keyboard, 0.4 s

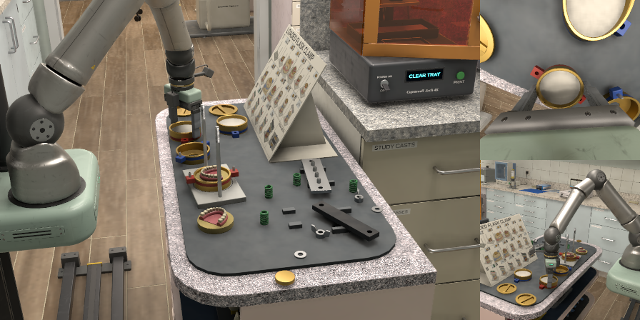R -171 710 1662, 0 100 0, 67 0 -74, 88. Base. Camera 741, -1 44 90, 100 3 0

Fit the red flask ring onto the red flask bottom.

> d7 r40 s7 e5 x9
